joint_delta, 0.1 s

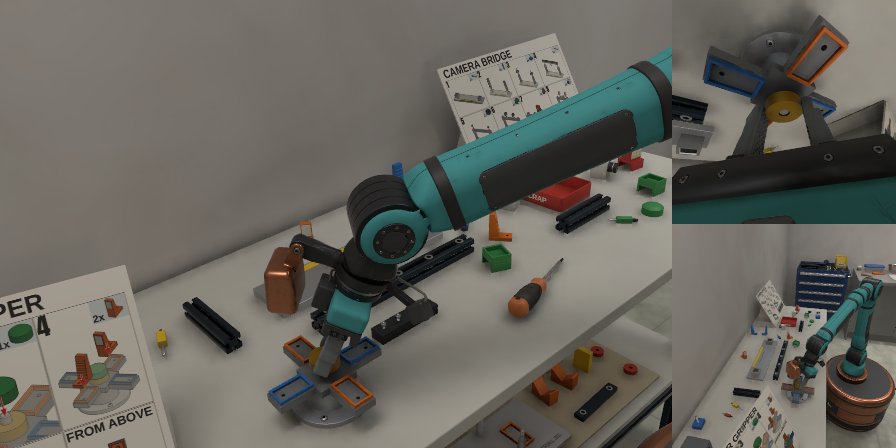R joints -60 6 103 -7 47 17, 448 623 81, 28 30 -91, -73 69 0, 41. Camera -116 944 620, 75 -47 -47, -57 -81 -9

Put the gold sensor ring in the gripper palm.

R500502506499492501461
